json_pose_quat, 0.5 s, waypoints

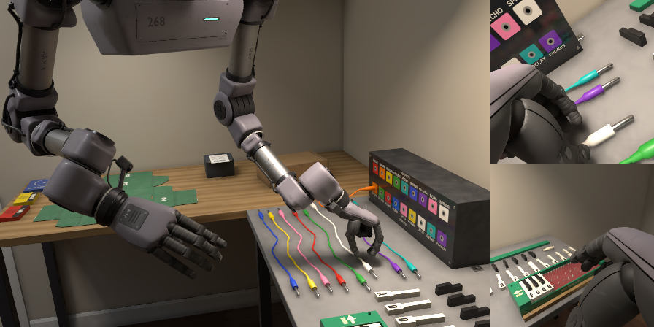R 257 -131 252, 10 66 -75, 97 8 21, 96, tips 15 -12 123, 26 105 124, 5 106 125, -16 106 122, -40 102 103. L 236 363 42, 8 -3 -100, -49 -87 -2, 23, tips 15 -28 124, 22 -66 125, 5 -66 125, -11 -40 66, -27 -37 60. Base. Camera 850 -471 596, -76 58 -29, 62 78 -6
{"right": {"position": [0.257, -0.131, 0.252], "rotation": [0.185, -0.605, -0.713, -0.303], "gripper": 0.096, "thumb": [0.015, -0.012, 0.123], "index": [0.026, 0.105, 0.124], "middle": [0.005, 0.106, 0.125], "ring": [-0.016, 0.106, 0.122], "little": [-0.040, 0.102, 0.103]}, "left": {"position": [0.236, 0.363, 0.042], "rotation": [0.002, 0.967, -0.251, 0.044], "gripper": 0.023, "thumb": [0.015, -0.028, 0.124], "index": [0.022, -0.066, 0.125], "middle": [0.005, -0.066, 0.125], "ring": [-0.011, -0.040, 0.066], "little": [-0.027, -0.037, 0.060]}, "base": [0.000, 0.000, 0.000]}

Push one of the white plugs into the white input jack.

{"right": {"position": [0.257, -0.130, 0.252]}, "left": {"position": [0.243, 0.362, 0.013], "rotation": [0.002, 0.968, -0.247, 0.044], "thumb": [0.015, -0.027, 0.125], "index": [0.022, -0.067, 0.125], "ring": [-0.012, -0.040, 0.065], "little": [-0.027, -0.037, 0.059]}}
